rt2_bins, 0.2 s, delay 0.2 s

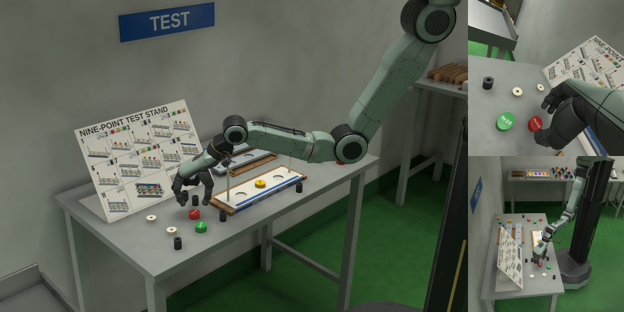R 657 293 63, 0 0 -100, 97 26 0, 47, tips 19 23 149, 31 89 150, 8 89 150, -13 49 79. Base. Camera 25 1521 863, 34 -84 -43, -93 -38 0

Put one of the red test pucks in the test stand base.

0 128 128 116 128 128 128 151 128 128 128 128 128 128 128 128 128 128 128 128 128 128 128
